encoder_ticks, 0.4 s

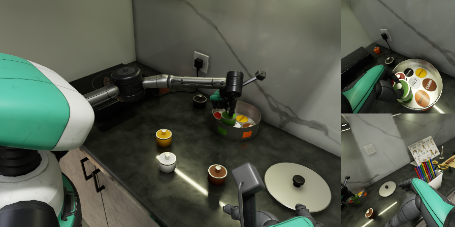R joints 44 62 12 129 -96 83 -99, 454 -221 1170, 22 77 -59, 95 -31 -5, 96, tips 15 -12 123, 21 106 124, 4 106 125, -13 107 122, -28 104 102. L joints 103 30 -85 63 50 -104 124, 683 289 981, 28 0 -96, 3 -100 1, 2, tips 15 -36 125, 15 -62 125, 7 -44 64, -10 -41 58, -22 -41 52. Torso joints 198. Base. Camera 223 -429 1552, 25 78 -58, 95 -30 1
2545,2757,2184,3514,961,2996,921,96,15,-12,123,21,106,124,4,106,125,-13,107,122,-28,104,102,3224,2387,1076,2770,2618,859,3455,2,15,-36,125,15,-62,125,7,-44,64,-10,-41,58,-22,-41,52,198,0,0,2048

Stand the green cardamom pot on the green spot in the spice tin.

2541,2756,2185,3514,959,2996,919,96,15,-12,123,21,106,124,4,106,125,-13,107,122,-28,104,102,3187,2393,1053,2782,2616,897,3490,0,16,-43,123,16,-56,123,7,-44,64,-10,-41,58,-21,-41,52,199,0,0,2048
